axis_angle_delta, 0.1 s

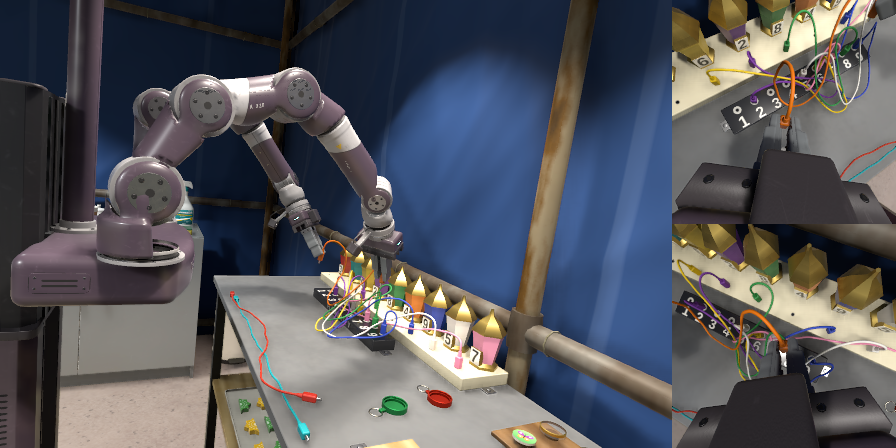R 592 -62 993, 38 32 -87, 57 -82 -5, 11. L 510 168 992, 41 -38 -83, -64 -77 4, 11. Base. Camera 81 -902 1223, 40 91 -12, 91 -39 12

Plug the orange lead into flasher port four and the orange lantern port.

right position: 3.6 1.7 -0.5; rotation: 0.49 -0.81 -0.31 9.8; gripper: 0.0
left position: 2.3 -3.5 -0.2; rotation: -0.60 -0.73 0.33 9.1; gripper: 0.0
